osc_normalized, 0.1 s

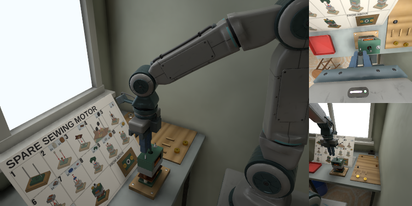R 413 63 188, 0 0 -100, -3 -100 0, 15. Base. Camera 173 511 626, 37 -79 -48, -90 -43 1

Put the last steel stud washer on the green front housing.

[0.000, 0.000, -0.032, 0.000, 0.000, 0.000, 1.00, 0.000, 0.000, 0.000]
